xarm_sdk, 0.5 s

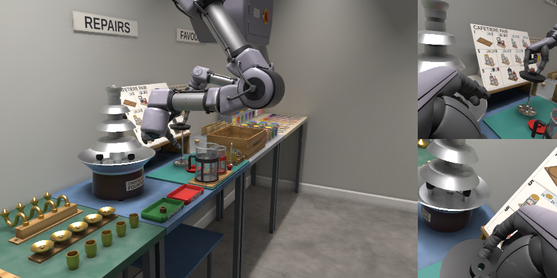R 348 -248 236, -20 24 -95, 78 63 0, 9, tips 15 30 124, 22 63 125, 5 45 63, -12 43 56, -28 40 51. L 200 82 241, -6 -73 -68, -92 31 -25, 96, tips 15 11 123, 26 -103 125, 5 -104 125, -16 -104 122, -40 -101 104. Base. Camera -425 1047 513, 42 -88 -23, -90 -44 1
right.set_servo_cartesian([347.8, -248.2, 236.3, -180.0, -18.0, 129.2])
right.set_gripper_position(76)
right.move_thumb(14.9, 30.5, 123.8)
right.move_index(21.9, 63.4, 125.1)
right.move_middle(5.0, 44.6, 63.1)
right.move_ring(-11.8, 43.0, 56.1)
right.move_little(-27.8, 40.2, 51.2)
left.set_servo_cartesian([200.4, 82.4, 241.4, -159.5, -43.6, -123.2])
left.set_gripper_position(850)
left.move_thumb(15.1, 10.8, 123.4)
left.move_index(25.6, -102.7, 125.4)
left.move_middle(5.0, -104.2, 125.3)
left.move_ring(-15.9, -104.2, 121.7)
left.move_little(-39.6, -101.3, 103.5)
base.move(0.0, 0.0, 0.0)

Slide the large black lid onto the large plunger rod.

right.set_servo_cartesian([374.2, -349.0, 235.7, -179.7, -18.2, 104.5])
right.set_gripper_position(0)
right.move_thumb(17.6, 44.3, 119.8)
right.move_index(21.0, 49.9, 120.3)
right.move_middle(5.0, 44.6, 63.0)
right.move_ring(-11.7, 42.5, 56.7)
right.move_little(-27.6, 39.9, 52.0)
left.set_servo_cartesian([200.3, 82.4, 241.3, -159.6, -43.5, -123.1])
left.move_thumb(15.2, 10.9, 124.1)
left.move_index(25.8, -104.4, 125.5)
left.move_middle(5.0, -104.4, 125.3)
left.move_ring(-16.0, -104.3, 121.7)
left.move_little(-39.4, -101.6, 103.9)
base.move(0.0, 0.1, 0.0)
